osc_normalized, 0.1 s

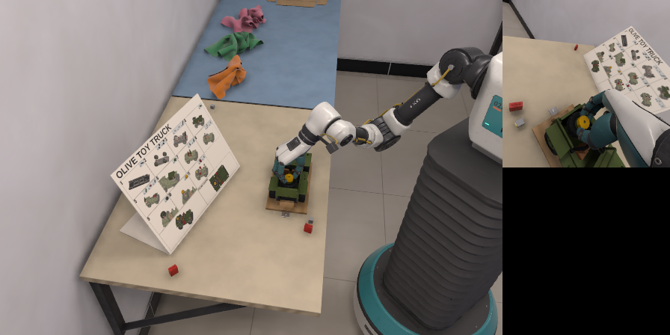R 496 -356 889, 0 0 -100, 95 -31 0, 19, tips 15 29 124, 24 64 125, 6 62 125, -10 41 64, -21 39 58. Base. Camera 1146 373 1877, -41 -59 -70, -82 58 -1

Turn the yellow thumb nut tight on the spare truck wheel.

[0.000, -0.002, -0.001, 0.004, 0.000, -0.267, 0.93, 0.000, 0.000, 0.000, 0.000, 0.000, 0.000, 0.000, 0.000, 0.000, 0.000, 0.000, -0.009, 0.001, 0.002, -0.008, 0.000, 0.000, 0.000]
